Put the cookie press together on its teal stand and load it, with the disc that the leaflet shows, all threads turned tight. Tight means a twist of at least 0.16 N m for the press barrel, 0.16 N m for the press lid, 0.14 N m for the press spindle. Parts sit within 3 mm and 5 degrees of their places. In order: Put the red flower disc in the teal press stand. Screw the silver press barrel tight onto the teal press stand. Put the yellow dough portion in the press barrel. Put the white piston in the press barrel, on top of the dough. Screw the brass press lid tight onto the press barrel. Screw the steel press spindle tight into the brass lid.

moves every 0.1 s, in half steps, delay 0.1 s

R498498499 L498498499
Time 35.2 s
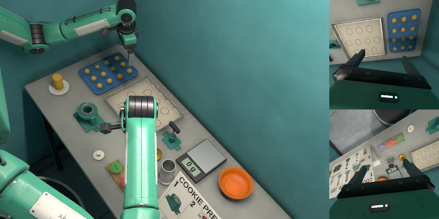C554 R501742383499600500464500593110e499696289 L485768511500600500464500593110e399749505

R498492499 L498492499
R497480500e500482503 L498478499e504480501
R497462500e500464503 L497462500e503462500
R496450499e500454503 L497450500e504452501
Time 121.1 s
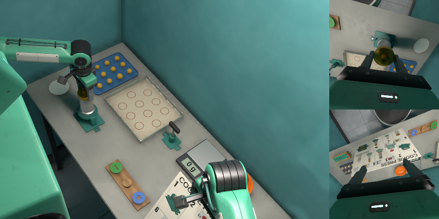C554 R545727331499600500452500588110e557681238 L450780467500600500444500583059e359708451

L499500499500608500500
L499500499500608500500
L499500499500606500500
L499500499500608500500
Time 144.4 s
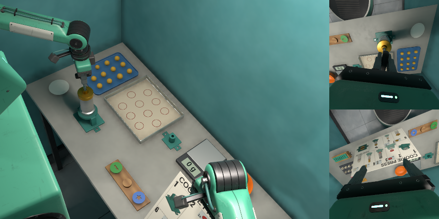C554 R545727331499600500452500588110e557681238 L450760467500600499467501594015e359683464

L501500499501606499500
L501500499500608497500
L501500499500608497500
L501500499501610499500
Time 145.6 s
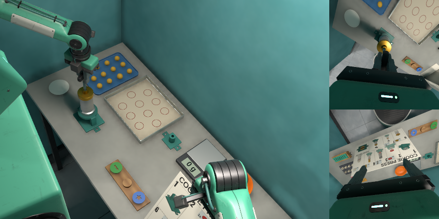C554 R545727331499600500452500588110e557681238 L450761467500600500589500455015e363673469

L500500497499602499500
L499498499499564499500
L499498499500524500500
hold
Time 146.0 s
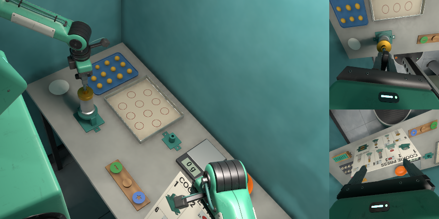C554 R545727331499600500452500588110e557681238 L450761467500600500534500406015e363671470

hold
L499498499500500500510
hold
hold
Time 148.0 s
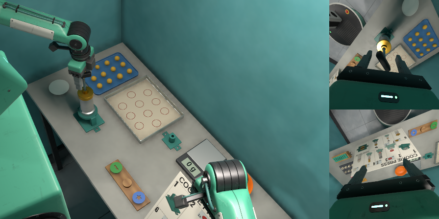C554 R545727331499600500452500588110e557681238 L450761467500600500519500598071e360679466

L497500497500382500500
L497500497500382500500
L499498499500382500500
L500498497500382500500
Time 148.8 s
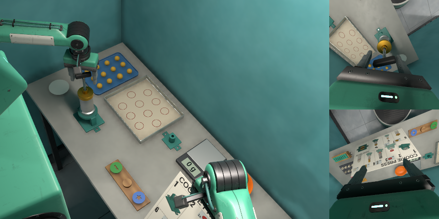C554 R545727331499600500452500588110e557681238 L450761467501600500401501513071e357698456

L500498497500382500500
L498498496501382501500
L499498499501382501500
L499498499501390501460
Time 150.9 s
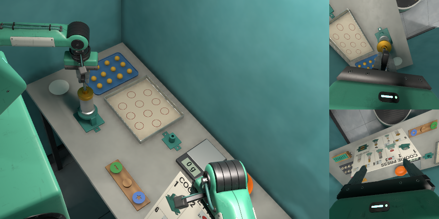C554 R545727331499600500452500588110e557681238 L450761467500600499400500506015e357700455

L500498500503610500500
L500498500503612500500
L500498500501612499500
L500498500501612499500
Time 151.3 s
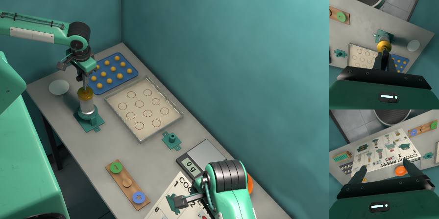C554 R545727331499600500452500588110e557681238 L450761467500600500435500576015e358689462

L500498500501612499500
L501498499501610499500
L501498499501610499500
L501498499501610499500
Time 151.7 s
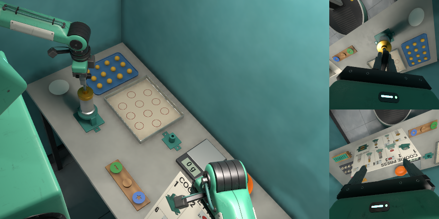C554 R545727331499600500452500588110e557681238 L450761467500600500501500600015e360680466

L501498499499610499500
L500498497499612499500
L500498497501610499500
L500498497501612499500
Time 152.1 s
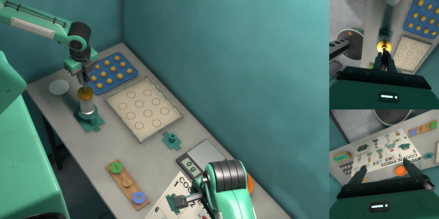C554 R545727331499600500452500588110e557681238 L450762467500600500573500569015e362676468

L500498497499612499500
L500498497499610499500
L500498497499610499500
L500498497500612500500
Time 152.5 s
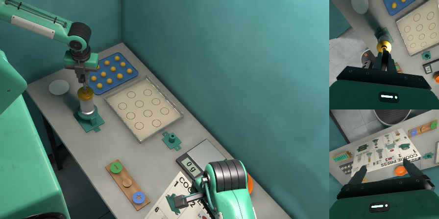C554 R545727331499600500452500588110e557681238 L450762467500600500599500485015e363674469

L500498497499612499500
L499498499499612499500
L499498499501604499500
L500498497500566500500
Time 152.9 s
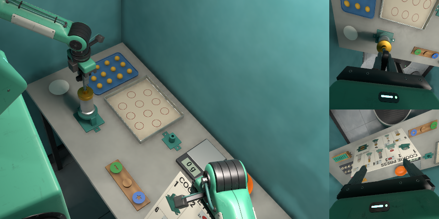C554 R545727331499600500452500588110e557681238 L450762467500600500557500418015e363672470

L499498499500526500500
hold
hold
L500498497500498500510
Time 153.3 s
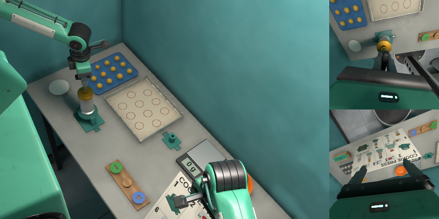C554 R545727331499600500452500588110e557681238 L450762467500600500530500405015e363672470

hold
L499498499
hold
L497498497500492500540
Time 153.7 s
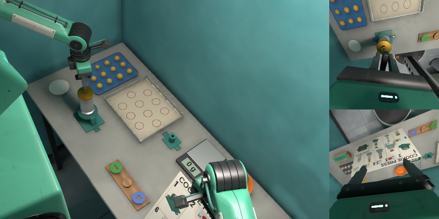C554 R545727331499600500452500588110e557681238 L450762467500600500531500405025e363672470

L498498496500452500540
L500498497500408500526e497518494
L499498499500386500500
L497498497501382501500
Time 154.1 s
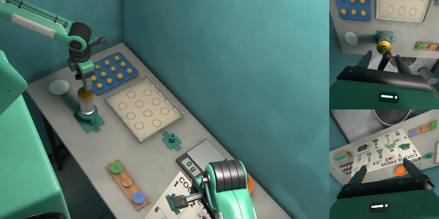C554 R545727331499600500452500588110e557681238 L450762467500600500561500421071e363673469

L499498499501380501500
L500498497500382500500
L500498497500382500500
L498498496500382500500
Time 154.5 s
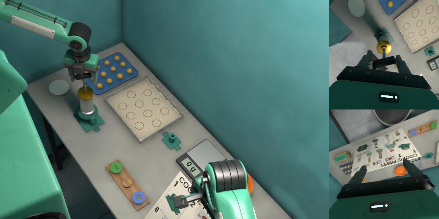C554 R545727331499600500452500588110e557681238 L450762467500600500600500495071e362675469

L499498499501380501500
L497498497501380501500e496526490
L499498499500380500500
L497498497500382500500
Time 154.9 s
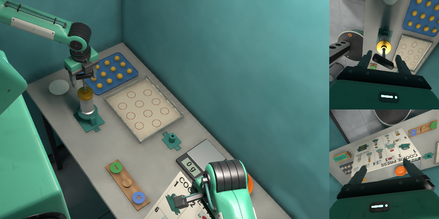C554 R545727331499600500452500588110e557681238 L450762467500600500568500573071e361677467

L499498499500382500500e494534486
L498498496500380500500
L497498497500380500500
L499496499500380500500
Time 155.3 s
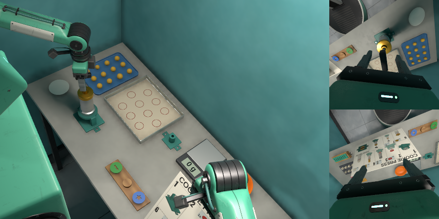C554 R545727331499600500452500588110e557681238 L450762467500600500489500599071e359683465

L499498499499382501500
L500498497499382501500e497558472
L500498497500382500500
L498498496501380501500
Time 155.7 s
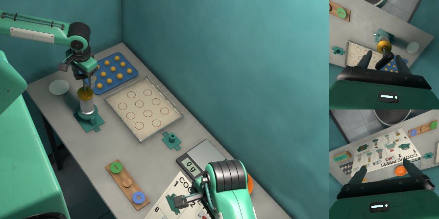C554 R545727331499600500452500588110e557681238 L450762467500600499417500555071e358692460

L499498499501382501500
L499498499500382500500
L499498499500382500500
L499498499501380501500
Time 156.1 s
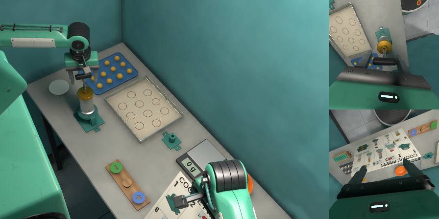C554 R545727331499600500452500588110e557681238 L450762467500600500404500472071e357704452

L500498497501380501500
L500500497500388500460
L500500497500430500460
L497498497501474501460
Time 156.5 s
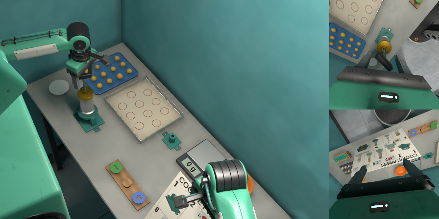C554 R545727331499600500452500588110e557681238 L450762467500600499458500409071e361719441

hold
hold
hold
L499498499500500500460
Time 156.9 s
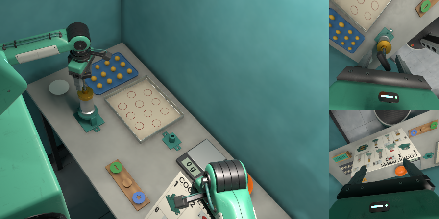C554 R545727331499600500452500588110e557681238 L450762467500600500469500405064e362721440

L499498499500500500460
L500498500501500499476
hold
hold
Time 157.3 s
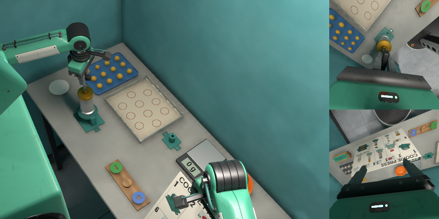C554 R545727331499600500452500588110e557681238 L450762467500600500469500405015e361721439

L499500499500544500500
L499500499500590500500
L499500499499610499500
L499500499500614500500
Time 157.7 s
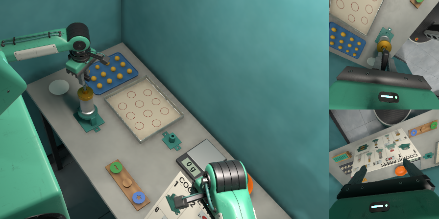C554 R545727331499600500452500588110e557681238 L450762467500600500442500419015e359716443

L499500499500612500500
L499500499500612500500
L499500499500612500500
L499500499501612501500
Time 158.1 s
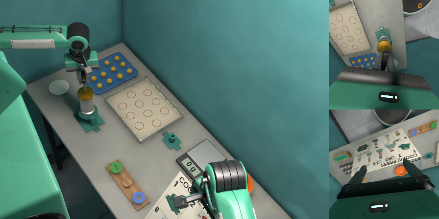C554 R545727331499600500452500588110e557681238 L450762467501600500401501487015e357703453

L499500499503612500500
L500500500501610499500
L500500500500610500500
L500500500501612499500
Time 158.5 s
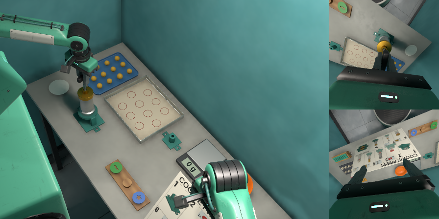C554 R545727331499600500452500588110e557681238 L450762467500600500423500564015e358691461

L500500500501612499500
L500500500501610499500
L500500500501610499500
L501500499501612499500
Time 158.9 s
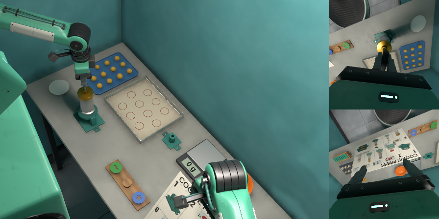C554 R545727331499600500452500588110e557681238 L450762467500600500493500600015e360682465

L500500497501612499500
L500500497500612500500
L501500499500612500500
L500498497499612499500
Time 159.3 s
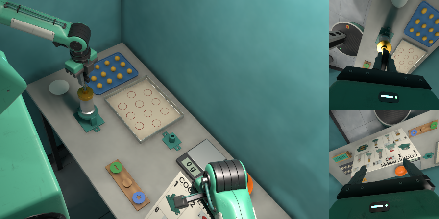C554 R545727331499600500452500588110e557681238 L450763467500600500560500580015e362677467

L500498497500612497500
L500498497501612499500
L500498497500612500500
L500498497499612499500
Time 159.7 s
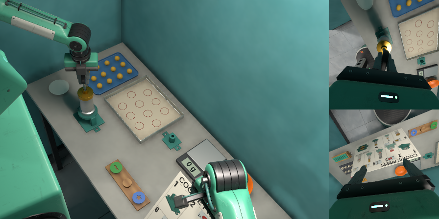C554 R545727331499600500452500588110e557681238 L450763467500600500600500500015e363674469

L500498497500610497500
L500498497500608500500
L499498499500594500500
L499498499499578499500
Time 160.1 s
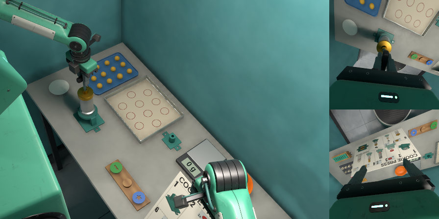C554 R545727331499600500452500588110e557681238 L450763467500600500570500428015e363673469

L500498497500556500500
L500498497501538499500
L499498499499520499500
hold
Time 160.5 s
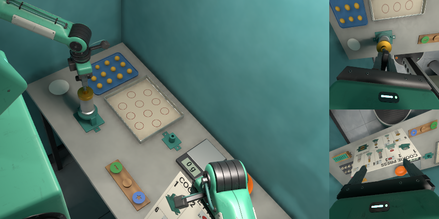C554 R545727331499600500452500588110e557681238 L450763467500600500533500406015e364672470

hold
L499498499500502500519
hold
hold
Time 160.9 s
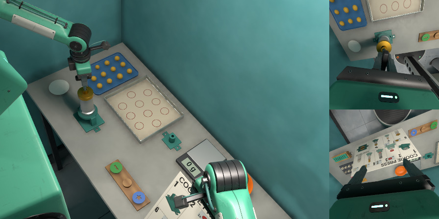C554 R545727331499600500452500588110e557681238 L450763467500600500530500405017e364672470

L500498497
hold
hold
hold
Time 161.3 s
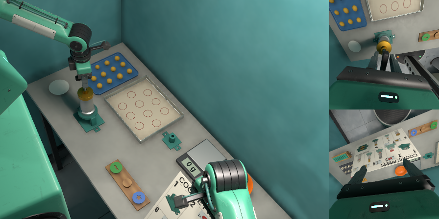C554 R545727331499600500452500588110e557681238 L450763467500600500529500404034e364672470

L497482497501500499505
L499460499501500499519
L503432497
L510412496500500500527
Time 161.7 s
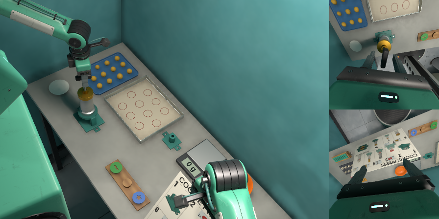C554 R545727331499600500452500588110e557681238 L450758467500600500529500404053e363669470

L528406491
L548412488499500501530
L555424489
L552436489500500500510e540580502
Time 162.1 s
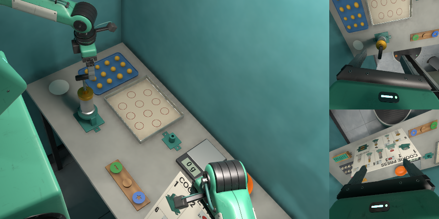C554 R545727331499600500452500588110e557681238 L457739465500600500529500404103e365666471

L537456491e535562501
L522472491
L508486494
L501494496
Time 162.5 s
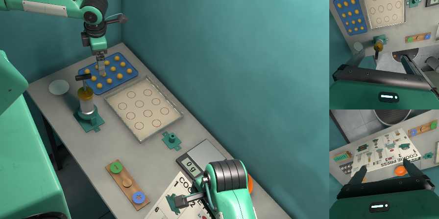C554 R546727331499600500452500588110e557681238 L464731464500600500529500404110e371678472

hold
hold
hold
hold
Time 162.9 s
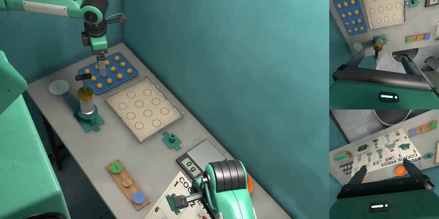C554 R545727331499600500452500588110e557681238 L465730464500600500529500404110e371678472

hold
hold
hold
hold
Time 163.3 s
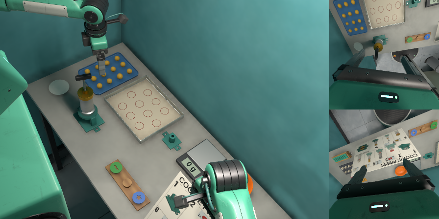C554 R545727331499600500452500588110e557681238 L465730464500600500529500404110e371678472

done
